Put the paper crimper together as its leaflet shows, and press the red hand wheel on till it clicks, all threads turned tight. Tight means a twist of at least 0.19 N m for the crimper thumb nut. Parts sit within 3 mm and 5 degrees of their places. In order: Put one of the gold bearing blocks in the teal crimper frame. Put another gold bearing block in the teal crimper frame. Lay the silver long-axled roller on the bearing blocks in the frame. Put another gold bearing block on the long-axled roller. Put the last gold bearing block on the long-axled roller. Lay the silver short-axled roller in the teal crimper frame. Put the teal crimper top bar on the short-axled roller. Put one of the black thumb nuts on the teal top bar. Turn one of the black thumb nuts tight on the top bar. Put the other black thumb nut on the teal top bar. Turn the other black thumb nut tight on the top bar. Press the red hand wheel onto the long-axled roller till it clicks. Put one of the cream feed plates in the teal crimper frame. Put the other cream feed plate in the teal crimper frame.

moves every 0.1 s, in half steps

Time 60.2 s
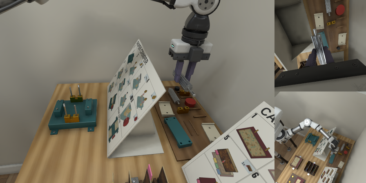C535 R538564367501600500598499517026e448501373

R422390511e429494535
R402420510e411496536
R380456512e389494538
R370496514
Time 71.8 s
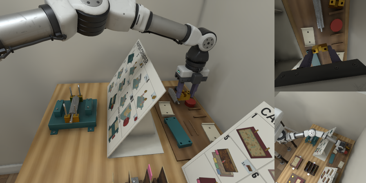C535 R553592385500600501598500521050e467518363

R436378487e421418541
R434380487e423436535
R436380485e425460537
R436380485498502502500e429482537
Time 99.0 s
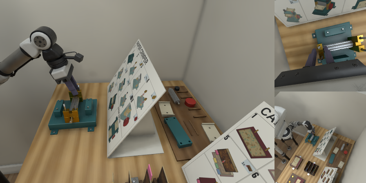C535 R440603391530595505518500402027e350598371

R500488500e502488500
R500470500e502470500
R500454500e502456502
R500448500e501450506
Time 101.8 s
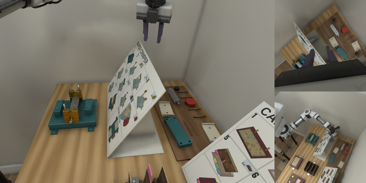C535 R519547403506596526598500478039e428510400

R627524519500446500500
R617534518500450500500
R591534515500462500500
R561526511502474500500
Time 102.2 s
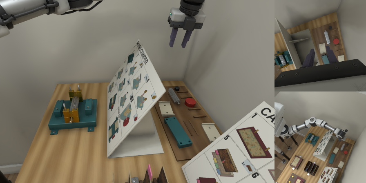C535 R542551406497597525599500512039e455512386

R529514510
R509508507502496500500
hold
hold
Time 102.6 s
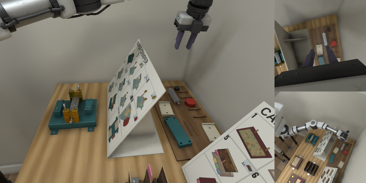C535 R546552407496597525598500518039e461513382

hold
hold
hold
R498502500
hold
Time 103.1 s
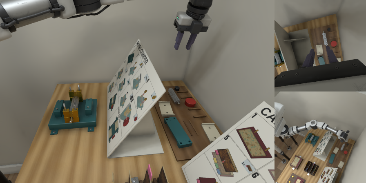C535 R546553407496597525598500518039e460513382

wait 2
R502504500
R504518498
R510544497498500502500e513510493
R516574498496502503500e518516488
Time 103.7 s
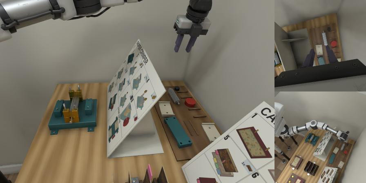C535 R547557407495597525598500518039e461514382

R520596498496502503500e522522485
R520614500e526528485
R518620504e524526483
R515618512500500500500e524532481
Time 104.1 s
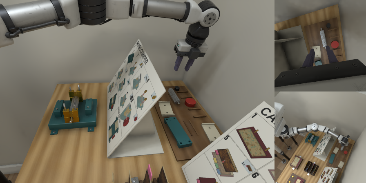C535 R551579407493597523598503517039e466519378

R510604515502500498500e524526483
R508586517e516524484
R506568519504498497500e514520486
R504546515e509516489
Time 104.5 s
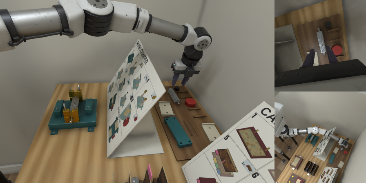C535 R553598411494597524598501518039e470525374

R503524508502500498500e503506494
hold
hold
hold
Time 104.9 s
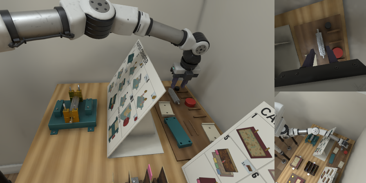C535 R553601412495597525598500518039e471526374

hold
hold
R500498500
hold
R500498500
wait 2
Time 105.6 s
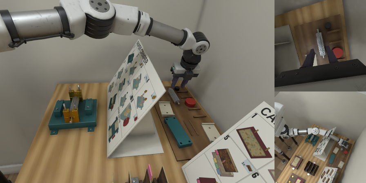C535 R553600412495597525598500518039e471526374

hold
hold
Re505486491
Re508478485
Re508480485
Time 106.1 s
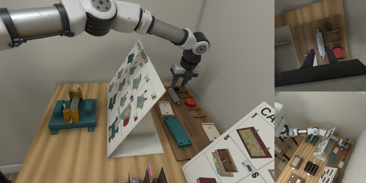C535 R553600412495597525598500518039e472524372

R500500500e503486488
Re503492492
hold
hold
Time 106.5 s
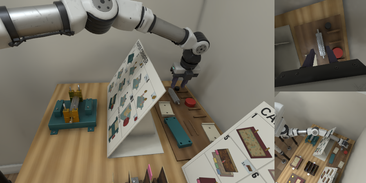C535 R553600412495597525598500518039e473522371

R500522498
R500546498e500536504
R502566498e499552506
R502566500500500498500e500558504
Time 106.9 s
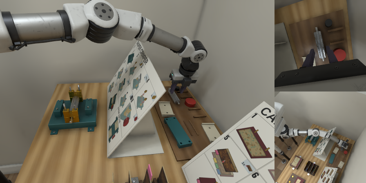C535 R554610412495597525598500518039e473528371

R500554500
R500538500
R502512502
R500506500
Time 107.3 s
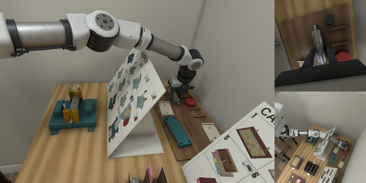C535 R554616412496597525598500518039e474535371

hold
R500500498500500500476
hold
hold
hold
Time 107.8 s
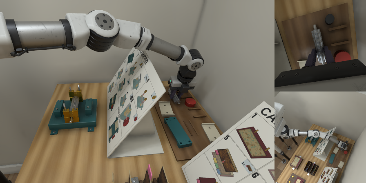C535 R554616412496597525598500518027e474535371

hold
hold
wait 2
R500472500
R500442502e485474520
